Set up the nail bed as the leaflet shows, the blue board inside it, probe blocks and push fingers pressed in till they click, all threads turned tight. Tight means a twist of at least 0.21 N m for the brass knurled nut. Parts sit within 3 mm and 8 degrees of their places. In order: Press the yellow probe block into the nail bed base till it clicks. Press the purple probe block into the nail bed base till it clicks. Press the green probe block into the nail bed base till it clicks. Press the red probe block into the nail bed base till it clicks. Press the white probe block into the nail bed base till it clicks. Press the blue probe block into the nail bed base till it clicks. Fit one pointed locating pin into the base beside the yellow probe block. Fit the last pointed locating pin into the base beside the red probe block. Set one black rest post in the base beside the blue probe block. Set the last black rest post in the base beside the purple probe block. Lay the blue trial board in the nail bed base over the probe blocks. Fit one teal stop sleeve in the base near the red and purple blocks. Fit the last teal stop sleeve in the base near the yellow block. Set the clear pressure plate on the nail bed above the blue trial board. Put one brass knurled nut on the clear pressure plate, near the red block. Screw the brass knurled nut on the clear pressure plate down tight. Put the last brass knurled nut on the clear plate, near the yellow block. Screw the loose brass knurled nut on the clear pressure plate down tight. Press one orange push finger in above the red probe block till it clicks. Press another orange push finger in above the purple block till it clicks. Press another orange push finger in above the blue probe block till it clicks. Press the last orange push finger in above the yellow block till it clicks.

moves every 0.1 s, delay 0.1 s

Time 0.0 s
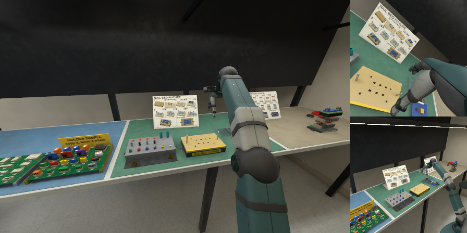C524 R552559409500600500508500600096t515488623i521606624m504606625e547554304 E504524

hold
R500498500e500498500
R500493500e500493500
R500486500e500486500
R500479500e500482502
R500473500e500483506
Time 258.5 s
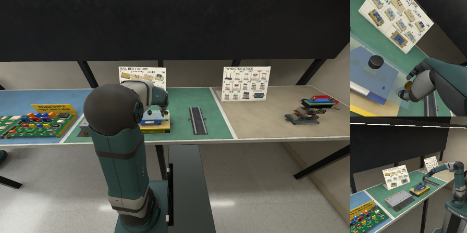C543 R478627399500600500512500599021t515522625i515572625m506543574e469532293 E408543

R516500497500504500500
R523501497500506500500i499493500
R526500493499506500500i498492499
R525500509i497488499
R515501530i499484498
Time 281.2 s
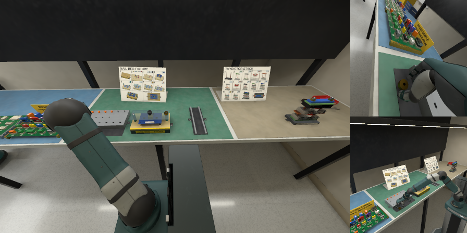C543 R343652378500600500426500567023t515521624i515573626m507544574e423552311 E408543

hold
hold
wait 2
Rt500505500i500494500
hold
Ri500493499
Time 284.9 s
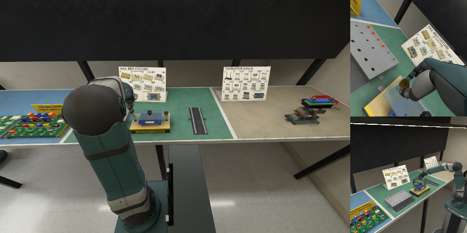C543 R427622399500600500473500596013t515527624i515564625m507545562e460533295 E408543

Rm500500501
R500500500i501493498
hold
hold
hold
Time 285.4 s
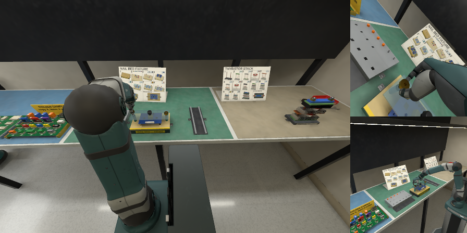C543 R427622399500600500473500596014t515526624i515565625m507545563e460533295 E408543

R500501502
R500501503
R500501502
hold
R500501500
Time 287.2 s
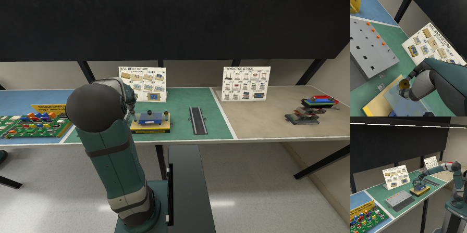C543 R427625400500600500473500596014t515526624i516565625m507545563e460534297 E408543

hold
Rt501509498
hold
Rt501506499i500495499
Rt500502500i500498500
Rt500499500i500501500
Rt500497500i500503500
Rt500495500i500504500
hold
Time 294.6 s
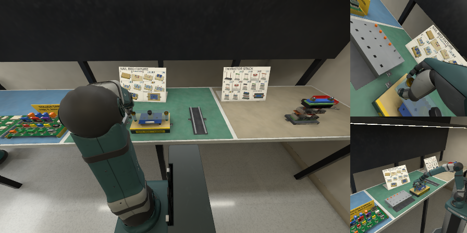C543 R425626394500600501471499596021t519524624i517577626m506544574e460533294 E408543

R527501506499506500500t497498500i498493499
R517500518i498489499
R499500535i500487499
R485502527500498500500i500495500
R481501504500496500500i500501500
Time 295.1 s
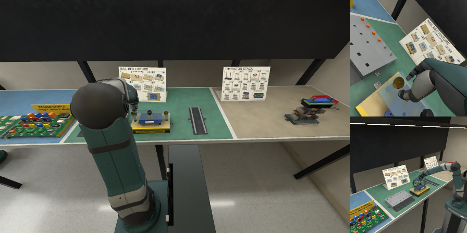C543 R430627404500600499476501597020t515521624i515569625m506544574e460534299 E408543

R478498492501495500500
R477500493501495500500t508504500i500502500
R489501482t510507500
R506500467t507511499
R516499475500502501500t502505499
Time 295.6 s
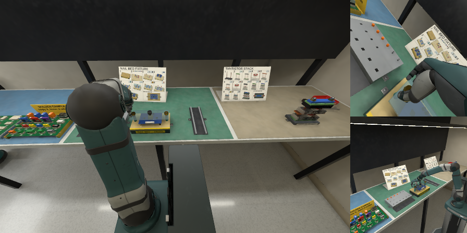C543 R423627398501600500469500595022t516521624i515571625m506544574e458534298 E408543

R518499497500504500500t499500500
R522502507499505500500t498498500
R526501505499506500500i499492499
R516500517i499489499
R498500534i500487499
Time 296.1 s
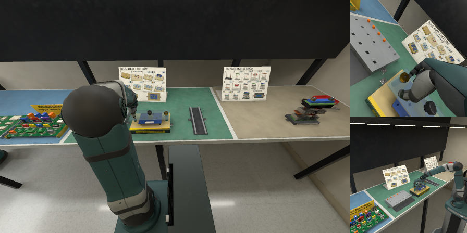C543 R431627396500600500476500597024t516522624i515577626m506544574e461533293 E408543

R486501527500498500500i500495500
R482501504500496500500i500501500
R478498493501495500500t502503500i500503500
R476500494501496500500t506505501
R489501482500497500500t508508500
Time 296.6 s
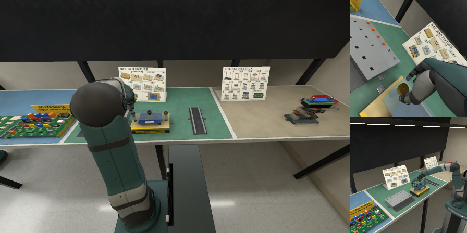C543 R423627403500600500471500596029t510514624i515571625m506544574e458535301 E408543

R506500466t506512500
R516499474500502501500t502505499
R518499496500504501500t499500500
R522502507499505500500t498498500
R527501506499505500500i499492499
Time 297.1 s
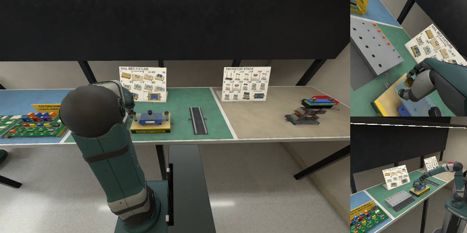C543 R427627395500600500472500596023t516523624i517579626m506544574e461533293 E408543

R516500518500504500500i498488499
R498500534i500487499
R486502527500499500500i500495500
R482501504500496500500i500501500
R478498493501495500500i500503500
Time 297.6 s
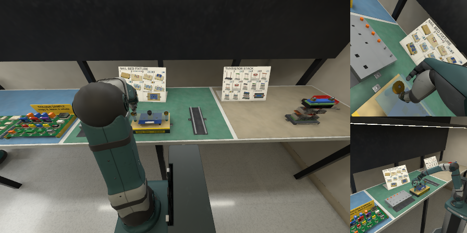C543 R428627404500600499475501597023t510518624i515569625m506544574e459535300 E408543

R477500494500495500500t508504500
R489501482500497500500t509508500
R506500466t507511499
R516499474500502501500t502505499
R518499497500504500500t499500500
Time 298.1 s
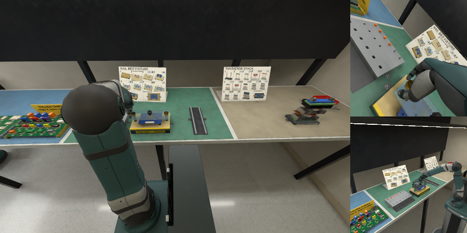C543 R424627394500600501470500595021t517523624i515575625m506544574e459533295 E408543

R522502507499505500500
R526501505499505500500i499492499
R516500518500504500500t499499500i499488499
R500500536i500487499
R494502533i499495500
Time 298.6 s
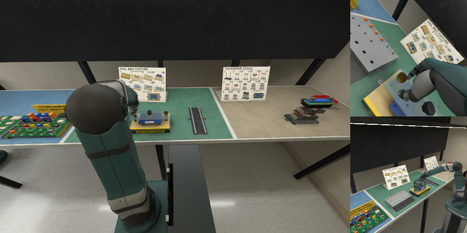C543 R431627401500600501476499597021t516522624i515571625m506544574e460533296 E408543

R498501514i500501500
Ri500503500
hold
R499501500
R492500494500498500500
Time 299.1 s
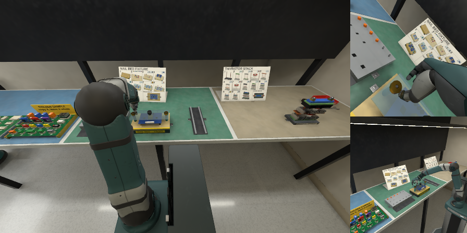C543 R430627406500600500476500597022t514521624i515572625m506544574e459535302 E408543

R483500489500496500500t502501500
R477500492500495500500
R476500494500496500500t508503501
R488500481500497500500t511508500
R505500466t508512500
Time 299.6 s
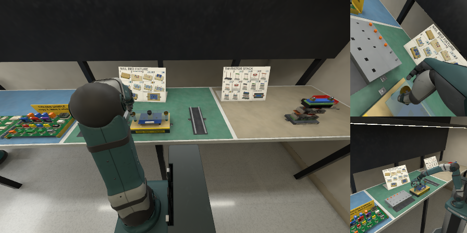C543 R422627402500600500470500595027t514516625i515572625m506544574e458535301 E408543

R516500475500502500500t502505499
R519499497499504500500t498500500
R522501507499506500500t497498500
R527501506499506500500i498492499
R517500518i499488499
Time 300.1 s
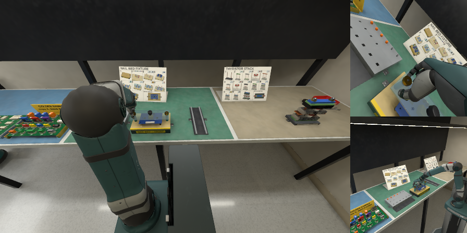C543 R429627395500600501474499597026t516523624i516582626m506544574e461533292 E408543

R500500535t499499500i500486499
R486502527500499500500i500494500
R481502504500497500500i500501500
R478498493501495500500i500503500
R477499494501495500500t507504500i500503500
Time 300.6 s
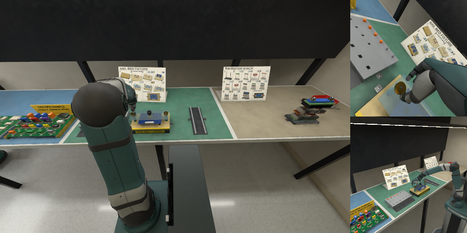C543 R426627403500600500473500596023t507518624i515570625m506544574e458535301 E408543

R487501481t513506500
R502500464t517511501
R515499474500502500500t510508499
R521499498500504500500t501501500
R523501509499506500500t498498500
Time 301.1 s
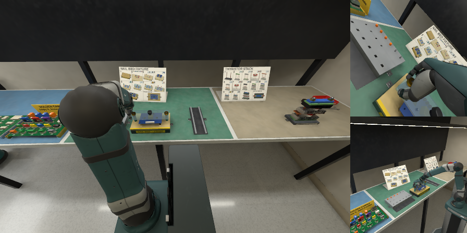C543 R425627394500600501470499595020t519524624i518574626m506544574e460532294 E408543

R529500508499506500500i497500500
R525500524499505500500t498499500i495501500
R516501543i492498500
R505502533499502500500i492494499
R487501504500498500500
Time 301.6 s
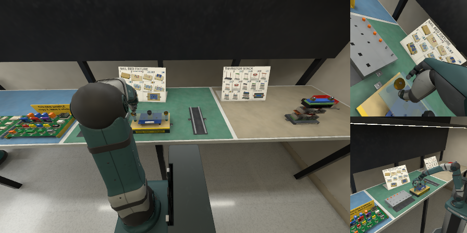C543 R429627404500600499475501597022t515522624i516573626m506544574e458534298 E408543

R477498492501495500500i500499500
R476499495501495500500t508500501i501500500
R483500490t513501502
R494499480501498500500t522506503
R503500485502495497500t518511500
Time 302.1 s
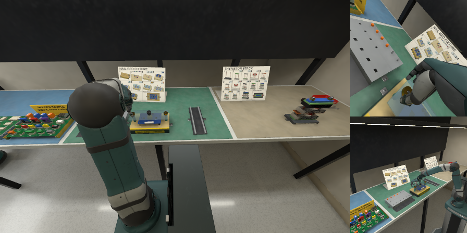C543 R421627400500600500469500595026t510517625i515572626m506544574e458535300 E408543

R508501495502490493500t504503500
R506501501503488491500t498500500
R504501500504487490500t495499500
R504500500505486491500
R504500500506486491500
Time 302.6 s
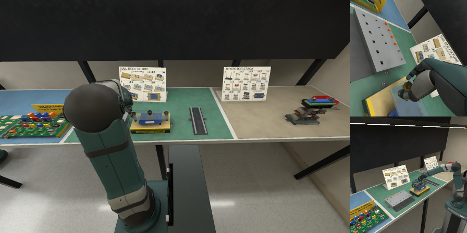C543 R424627398513599507452500587021t516522625i515572626m506544574e459534297 E408543

R503500501506487491500
R503500500506488491500
R502500500504492494500
hold
hold
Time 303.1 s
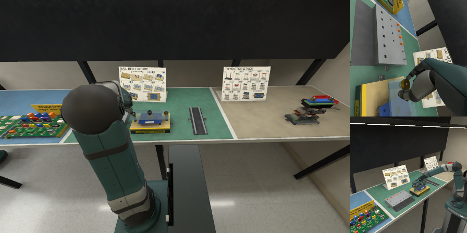C543 R426627399524595520436500576021t515522625i515572626m506544574e459533295 E408543

hold
R500500500
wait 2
Rt500505500i500495500
hold
Rt500505500i500494500
Rt500505500i500499500
Rt500505500
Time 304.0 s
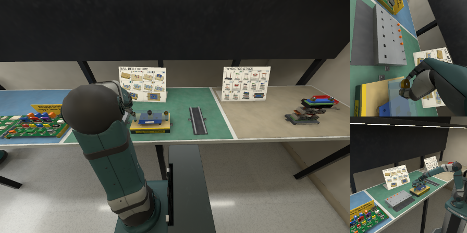C543 R426627399523595520436500577015t515527625i515568626m506544574e459533295 E408543

Rt500501499i500497499
Rt501511496i502484496m500500498
Rt502523492i504473491m500500497
Rt503531487i505467486m500500497
Rt503530488m500500497
R500500500499503502500t503530488m500500497
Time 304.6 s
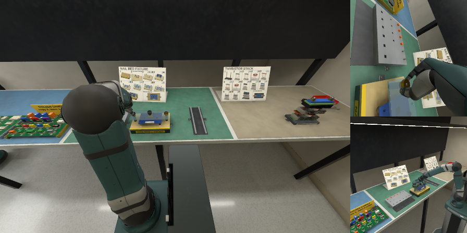C543 R426627399523595520436500577010t515530624i517566625m506544571e459533295 E408543

R500499501496508505500m500500497
R501499502494512507500m500500497
R502499503494513508500
R503499503495514509500t505531488i503470487m500500497
R504499503496514509500
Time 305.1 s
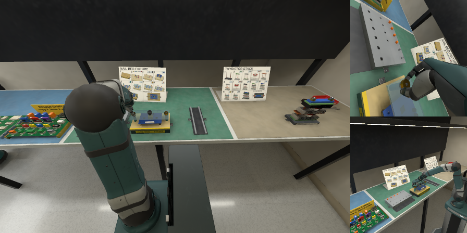C543 R426627399515598509449500586010t513529624i518565625m506544567e459534297 E408543

R505499503496514509500t508531487m500500497
R507499503496514509500
R508499503497515509500
R508500502497515509500t512532487m500501499
R508500502498512507500
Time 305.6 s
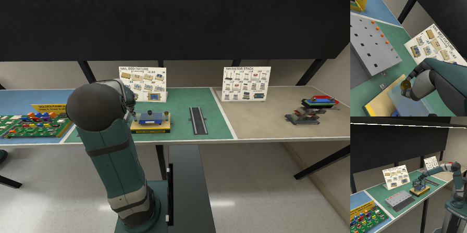C543 R426627400501600500472500596011t510529624i515565625m506544563e460534298 E408543

hold
R506500501
hold
hold
Rt513532487i505471488
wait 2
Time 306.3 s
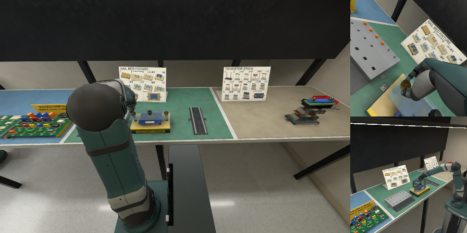C543 R426627400496600499478500598011t511529624i516565625m506545563e460534298 E408543

hold
R500500500500500500500t511532487i501470487
hold
Rt513532486
Ri505471488
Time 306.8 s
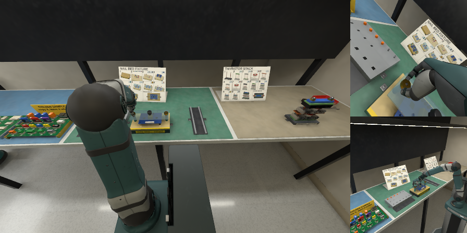C543 R426627399496600499478500598011t511529624i516565625m506545563e459534297 E408543

hold
hold
R500500500500500500500
Rt516533486i505472489
hold
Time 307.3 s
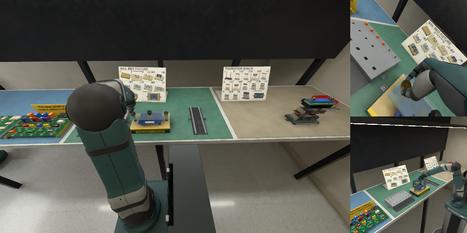C543 R425627399496600499477500597012t511529624i515565625m506545563e459534297 E408543

hold
Rt516532486i502470487
hold
hold
Rt513529489i503472489
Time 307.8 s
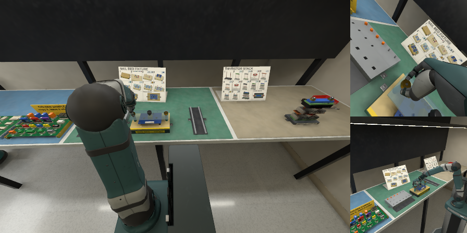C543 R426627399496600499477500597012t513528624i517565625m506545563e459534297 E408543

Rt499511497i501488497
Rt486486504i501504501
Rt486477507i501508501
R505500497t487475507i501509501
Rt485468506i500508500m500499504
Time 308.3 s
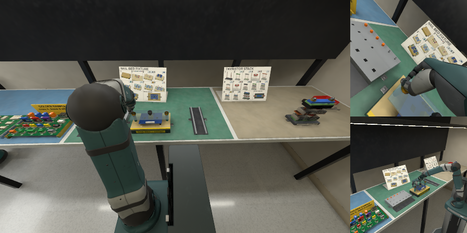C543 R425627400496600500478499597000t527546618i517566625m506545563e460534297 E408543

Rt486464506i499505500m500498507
Rt485462505m500498507
Rt489483500i499501500m500500506
R498500500t498504500m500501505
Rt502511500
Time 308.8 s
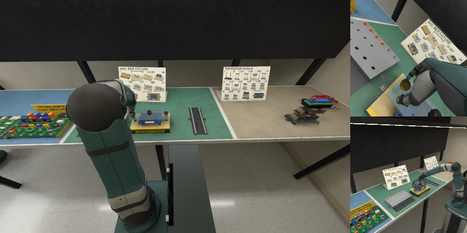C543 R426627399496600499478500598033t512509624i516572625m506543571e459534297 E408543

Rt503510500
hold
hold
Rt501501500
R503495501500501500500
R506489501500502500500
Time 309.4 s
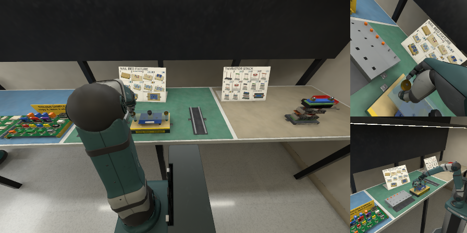C543 R426627399496600499478500597023t515520624i516572625m506544574e459534297 E408543

R505485501500500499500
R502485500501497498500
R500489500501496497500
R500492500500496497500
R500495500
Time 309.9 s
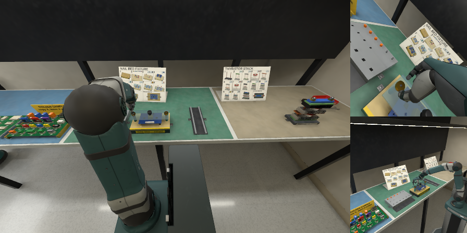C543 R428621400498600500476500597022t515521624i516572625m506544574e460533295 E408543

hold
hold
hold
Rt500499501i500503501m500500502
Rt500490502i501512502m499500514
Rt500479501i502523501m498516537
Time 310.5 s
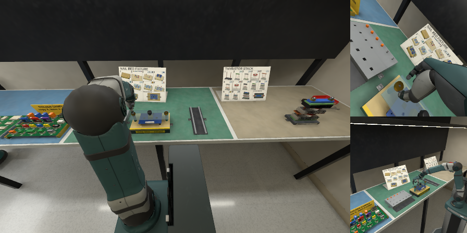C543 R428620400500600500474500596024t515520625i516575626m506543575e460533294 E408543

Rt500473499i505523499m498548547
Rt500477497i504520497m499559533
Ri503511497m500538513
Rm500520500
Rm500509499
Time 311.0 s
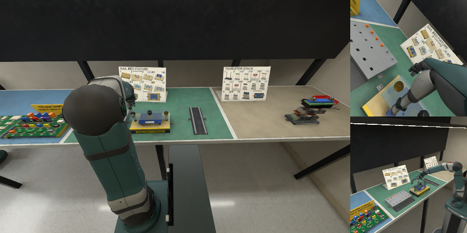C543 R428620400500600500474500596096t515489623i521604624m504598626e460533294 E408543

Rt500501501i500498501m500499500
R497500502500499500500t500511501i500484501m500488500
R492500504t500513501m500488500
R487500506500498500500t500513501i500489500m500489500
R482500508500497500500i500489500m500488500
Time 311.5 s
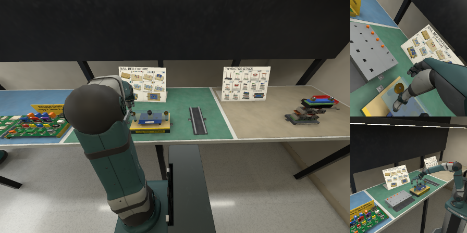C543 R426620401500600500473500596079t515498624i521590625m504593625e460533295 E408543

R478500511500496500500i500488500m500488500
R474500513500496500500t500503498i500489500m500488500
R471501514500495500500t500508500i500488500m500488500
R469501514501495500500t500511500i500488500m500488500
R469501514501496501500t500511500i500494500m500494500
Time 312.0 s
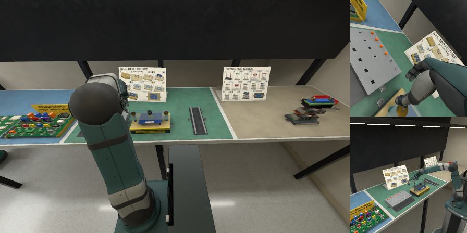C543 R413620407501600499465501594049t515509625i521573626m504573626e456536303 E408543

R469501514500496501500t500510500i500496500m500495500
R469502514500496500500t500511500
R469503514501496500500t500501500i500498500m500499500
R470503514501496500500t501509498i500493498m500496499
R470504514501496500500t500503500i500499500m500499500
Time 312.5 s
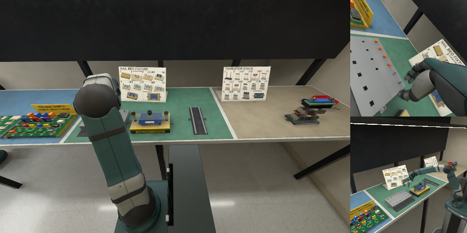C543 R398621415500600500459500591030t515521625i521566626m504567626e449542312 E408543

R469506514500497500500t501509498i500496499m500497499
R470507514500497501500t500499500i500503500m500501500
R471509513501497501500t500501500i500503500
R472511512501497500500
R473514512500497500500
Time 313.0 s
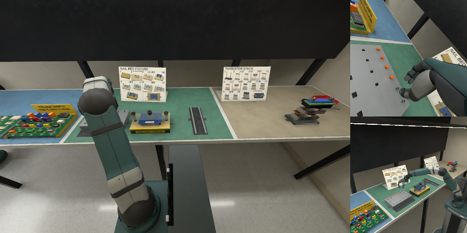C543 R383625422500600500453500588024t515527624i521566625m504566625e441550322 E408543

R475518512500497500500
R480522509
R487523506501499501500
R493523503
R497521501
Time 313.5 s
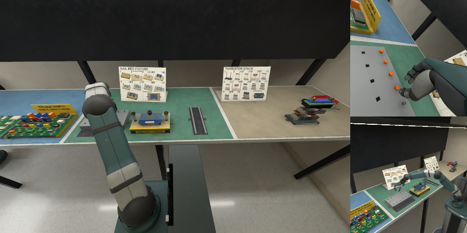C543 R373635427500600500450500587024t516528624i521566625m504566625e434560329 E408543

R499519500
R500515499
R500512499
R500509500
R500506500
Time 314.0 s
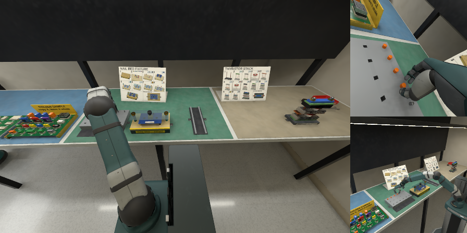C543 R372643427500600500450500587024t516528624i521566625m504566625e432563331 E408543

R500502500
hold
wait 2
R499499499
hold
R499500499
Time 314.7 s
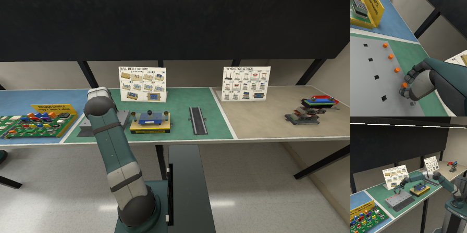C543 R372644427500600500450500587024t516528624i521566625m504566625e432563331 E408543

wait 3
Rt500504500i500496500m500495500
hold
Ri500496500m500495500
Rt499503500i500496500m500495500
Rt499503500i500496500m500495500
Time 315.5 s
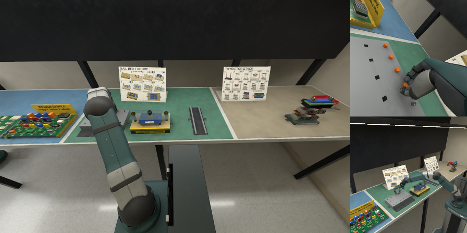C543 R372644427500600500450500586015t516531624i521562625m504561625e432563331 E408543

Ri500496500m500495500
Rt500503500i500496500m500495500
Rt500503500i500496500m500495500
Rt500499500i500495500m500500499
Rt500502500i500499500m500498499
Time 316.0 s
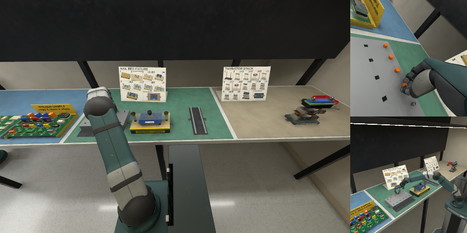C543 R372644427500600500450500586007t515534624i521557626m504555626e432563331 E408543

Rt501507498i500498498
R500500499t501507498
R500494499i500497499m500497499
R499483500m500496499
R501468500t500505499
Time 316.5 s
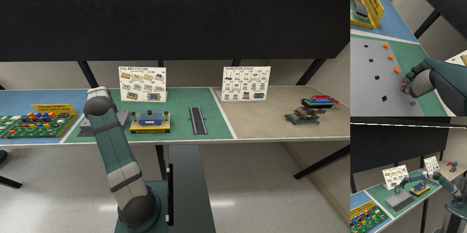C543 R372642426500600500450500586006t516535624i521557625m504555626e432563331 E408543

R503456499
R511449498500501500500
R522450496500503500500
R534457494500504500500
R544465492500506500500
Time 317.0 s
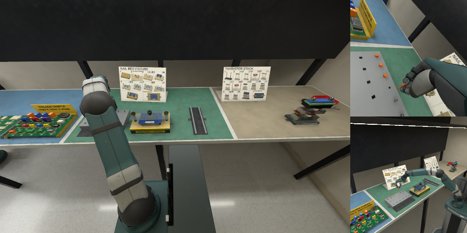C543 R378620425500600500452499588006t516534624i521556625m504554626e437555326 E408543

R550475491499507500500t499507498i500497499
R554482490499507499500t499508498i500496499m500497498
R556488490499508499500
R558491490500509500500
R558495490500509500500i499496498
